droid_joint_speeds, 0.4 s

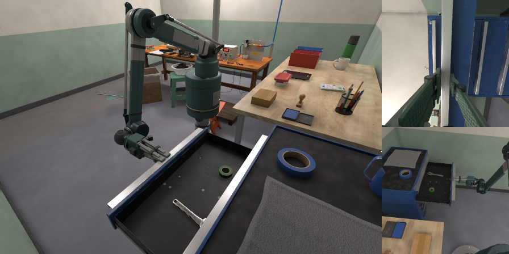R joints 92 69 164 91 93 0, 300 -802 64, 100 1 1, 1 0 -100, 23. Torso joints 181. Camera 780 -1216 661, -50 66 -56, 81 59 -2

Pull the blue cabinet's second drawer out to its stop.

[0.09, 0.00, -0.01, 0.00, 0.09, 0.00, 1.00, 0.000]
